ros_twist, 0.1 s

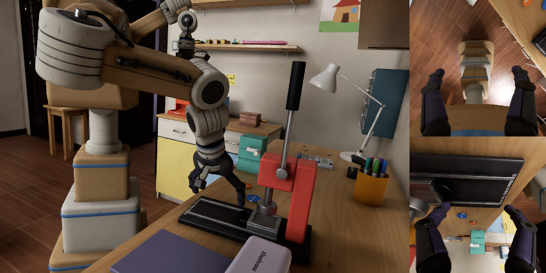R 305 -423 827, 29 35 -89, -78 63 0, 105, tips 0 -61 146, 0 60 147. L 282 -32 1046, 0 0 -100, 0 -100 0, 126, tips 0 75 146, 0 -74 147. Camera 100 -977 1116, 27 93 -24, 96 -26 7

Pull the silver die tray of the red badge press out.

right_twist: {linear: {x: 0.026, y: -0.008, z: -0.041}, angular: {x: 0.00, y: 0.00, z: 0.00}}
right_gripper: {position: 0.105}
right_thumb: {thumb_x: 0.000, thumb_y: 0.000, thumb_z: 0.000}
right_index: {index_x: 0.000, index_y: 0.000, index_z: 0.000}
left_twist: {linear: {x: 0.000, y: 0.000, z: 0.000}, angular: {x: 0.00, y: 0.00, z: 0.00}}
left_gripper: {position: 0.126}
left_thumb: {thumb_x: 0.000, thumb_y: 0.000, thumb_z: 0.000}
left_index: {index_x: 0.000, index_y: 0.000, index_z: 0.000}
